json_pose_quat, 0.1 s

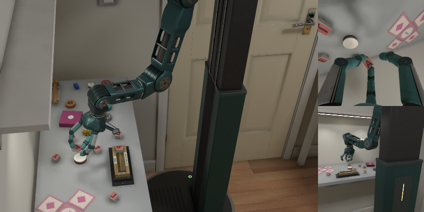R 479 186 109, 52 24 -82, 50 70 51, 37, tips 0 -23 153, 28 16 152, -21 12 153. Base. Camera 422 1397 1258, -15 -77 -62, -99 17 3
{"arm": {"position": [0.479, 0.186, 0.109], "rotation": [0.213, 0.328, 0.896, 0.209], "gripper": 0.037, "thumb": [0.000, -0.023, 0.153], "index": [0.028, 0.016, 0.152], "middle": [-0.021, 0.012, 0.153]}, "base": [0.000, 0.000, 0.000]}

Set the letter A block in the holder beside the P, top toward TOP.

{"arm": {"position": [0.455, 0.183, 0.108], "rotation": [0.245, 0.154, 0.941, 0.174], "gripper": 0.022, "thumb": [0.000, -0.019, 0.151], "index": [0.028, 0.017, 0.152], "middle": [-0.015, 0.009, 0.151]}}
